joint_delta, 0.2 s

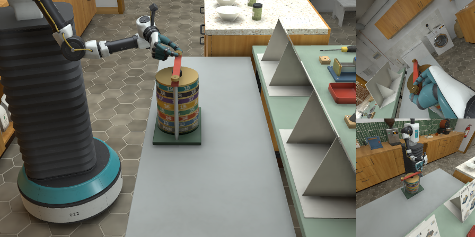R joints 18 14 80 -62 -78 160, 510 -504 265, 73 -63 -27, -65 -76 0, 10, tips 14 31 124, 15 65 125, 7 45 62, -10 43 56, -22 41 51. Torso joints 400. Base. Camera 168 -1889 878, 20 82 -54, 97 -25 -2

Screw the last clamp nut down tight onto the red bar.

R544482438468448530490t507539480i508461480m500500500r500500500l501500500 B500500500
